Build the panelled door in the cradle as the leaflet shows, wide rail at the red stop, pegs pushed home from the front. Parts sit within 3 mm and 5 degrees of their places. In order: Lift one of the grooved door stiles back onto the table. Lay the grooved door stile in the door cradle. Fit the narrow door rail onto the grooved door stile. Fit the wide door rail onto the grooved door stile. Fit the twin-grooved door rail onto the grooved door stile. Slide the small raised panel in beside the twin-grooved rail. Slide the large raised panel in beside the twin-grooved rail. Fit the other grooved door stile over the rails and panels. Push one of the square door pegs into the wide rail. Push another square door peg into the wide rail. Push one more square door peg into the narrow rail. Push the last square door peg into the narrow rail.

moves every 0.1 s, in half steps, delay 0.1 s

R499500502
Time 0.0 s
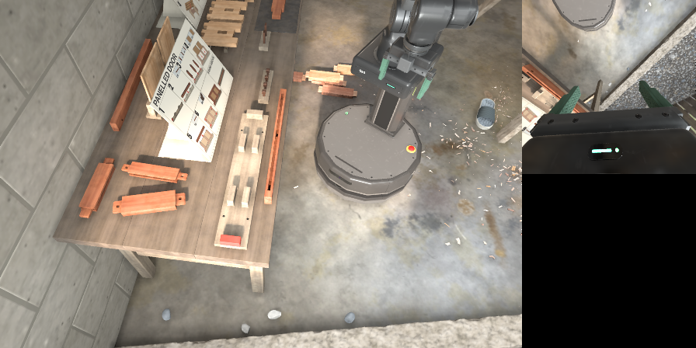C556 R594690450500600500577500436110e623600532

R490504502500498500500
R476512503497496501496
R453524505495492502500
R429538506493486501486
R414548505493484501500
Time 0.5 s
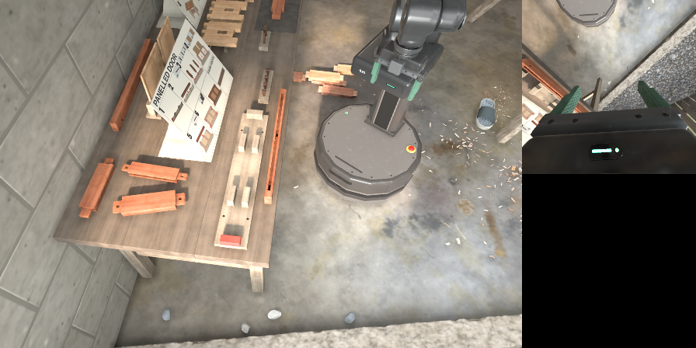C556 R587693450500600498580499440097e622600530

R405552505492484503490
R402554505491482504500
R404554506491482504489
R404554506491482504500
R404554506489482503489
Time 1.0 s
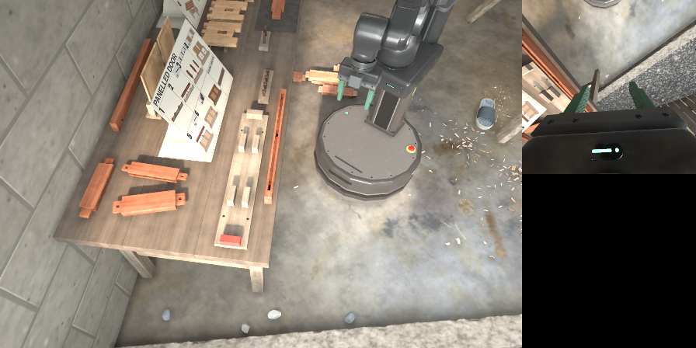C556 R562708451499600490588496454074e612603522

R406556507489482503500
R407556510490482506493
R407556510490484506500
R407556510490484506500
R407558510490482506500
